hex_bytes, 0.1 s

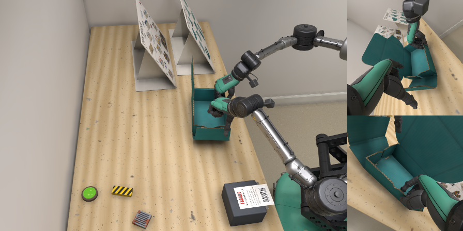R 233 948 970, 10 99 4, -98 11 -16, 0, tips 17 38 124, 28 52 124, 2 48 124, -12 46 121, -27 49 110. L 182 854 777, -20 98 0, 33 7 -94, 72, tips 15 13 123, 15 -106 124, 7 -43 74, -10 -41 66, -21 -39 59. Base. Camera 1001, 1 73 68, 100 -2 0

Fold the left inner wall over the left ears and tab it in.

800800800800800800FFF800800800800800800800800800800800800800800800800800800800800800422800800800800800800800800800800800800800800800800800800
